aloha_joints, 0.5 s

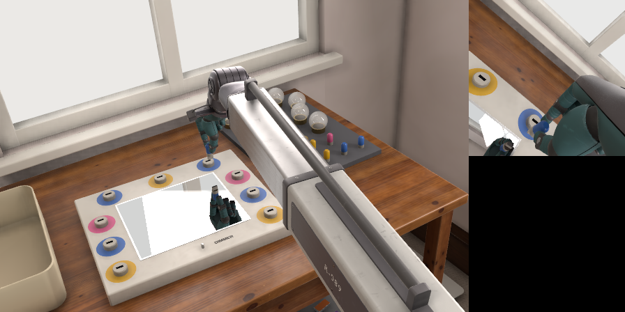R joints 31 95 251 6 -59 -9, 779 -406 894, 0 1 -100, 92 -39 -1, 0, tips 15 38 122, 16 63 122, 7 33 70, -8 28 64, -17 31 57. Torso joints 526. Base. Camera -6 374 1566, 57 -62 -54, -78 -62 -10
[0.547, 1.666, 0.251, 0.111, -1.036, -0.165, 0.00, 0.015, 0.038, 0.122, 0.016, 0.063, 0.122, 0.007, 0.033, 0.070, -0.008, 0.028, 0.064, -0.017, 0.031, 0.057, 0.526, 0.000, 0.000, 0.000]

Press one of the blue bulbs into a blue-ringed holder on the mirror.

[0.390, 1.676, 0.270, 0.006, -1.040, 0.042, 0.00, 0.017, 0.050, 0.117, 0.018, 0.051, 0.119, 0.007, 0.032, 0.070, -0.008, 0.028, 0.063, -0.016, 0.031, 0.058, 0.526, 0.000, 0.000, 0.000]
